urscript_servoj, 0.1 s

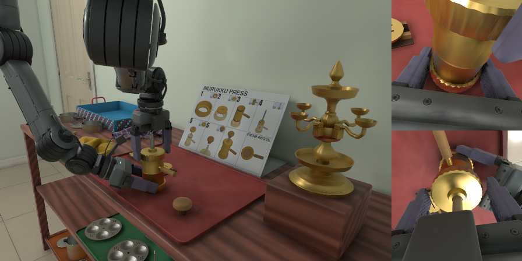R joints -24 11 -39 105 35 -78 116, 202 -99 122, 0 0 -100, -94 34 0, 88. L joints -6 2 -79 42 35 21 -155, 199 -96 28, 64 -65 -41, -71 -70 0, 73. Torso joints 742. Base. Camera -364 -581 401, 83 49 -28, 51 -86 1
servoj([-0.4196, 0.1899, -0.6883, 1.8330, 0.6096, -1.3546, 2.0243]) # right
rq_move(16) # right
servoj([-0.0982, 0.0297, -1.3854, 0.7244, 0.6191, 0.3734, -2.7131]) # left
rq_move(56) # left
set_torso([0.742])
set_base([0.000, 0.000, 0.0000])

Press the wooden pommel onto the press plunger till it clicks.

servoj([-0.4003, 0.2290, -0.7313, 1.8811, 0.6485, -1.4010, 2.0341]) # right
servoj([-0.0972, 0.0319, -1.3862, 0.7310, 0.6176, 0.3641, -2.7141]) # left
rq_move(84) # left
